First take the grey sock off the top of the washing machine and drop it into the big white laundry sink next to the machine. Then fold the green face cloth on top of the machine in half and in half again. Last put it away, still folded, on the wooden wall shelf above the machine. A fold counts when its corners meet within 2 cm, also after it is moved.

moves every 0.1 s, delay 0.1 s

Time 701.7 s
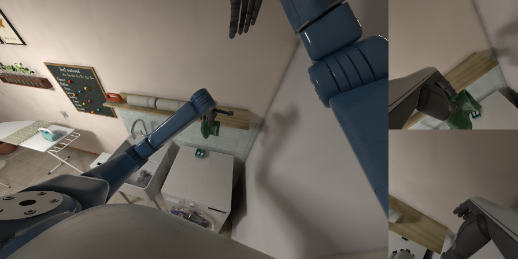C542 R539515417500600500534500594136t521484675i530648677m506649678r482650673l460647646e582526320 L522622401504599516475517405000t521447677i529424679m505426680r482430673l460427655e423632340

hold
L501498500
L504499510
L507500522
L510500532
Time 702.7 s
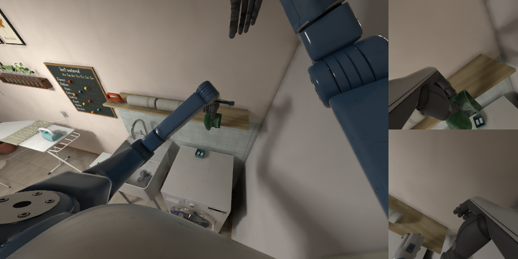C542 R539515417500600500534500594136t521484675i530648677m506649678r482650673l460647646e582526319 L528623423504599515475516404000t521447677i529424679m505426680r482430673l460427655e430627345

L508502527
L508502527501500500500
L509504527
L509505527500500500500
L508507526498500500500
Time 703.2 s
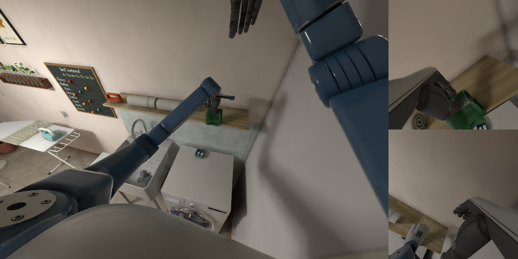C542 R539514417500600500534500594136t521484675i530648677m506649678r482650673l460647646e582526320 L532625439504599515475515404000t521447677i529424679m505426680r482430673l460427655e437622349

L508508525496500501500
L508509525495500501500
L507510524494499502500
L507510523493499502500
L507508521492500502500
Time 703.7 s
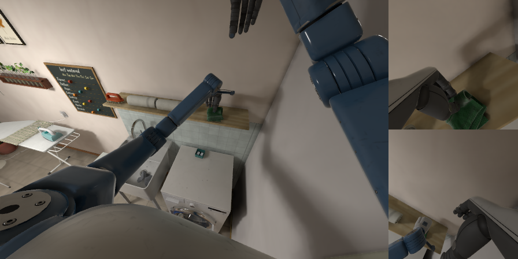C542 R539515417500600500534500594136t521484675i530648677m506649678r482650673l460647646e582526319 L535631453501600504475504403001t521447677i529424679m505426680r482430673l460427655e446614353

L506506517492500502500m502513493
L504504513494500502500
L502502507497500501500
hold
hold
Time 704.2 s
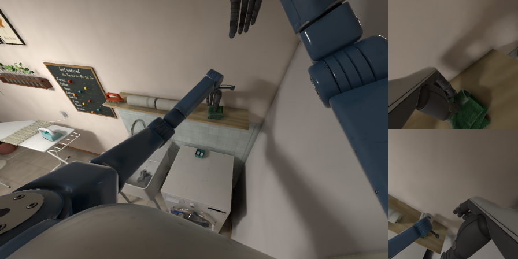C542 R539515417500600500534500594136t521484675i530648677m506649678r482650673l460647646e581526319 L537635460498600491474491404001t521447677i529424679m505427679r482430673l460427655e457604357

hold
hold
hold
hold
L501493493503499500500
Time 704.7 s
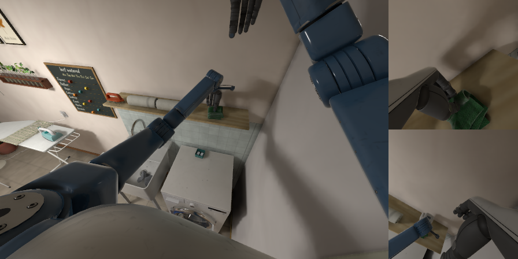C542 R539514417500600500534500594136t521484675i530648677m506649678r482650673l460647646e582526319 L537635460498600492474492404001t521447677i529424679m505427679r482430673l460427655e457604357

L499487487506499499500
L497483482509500498500
L496482481510500497500e482512496
L496483481508500498500
L496484482506500498500
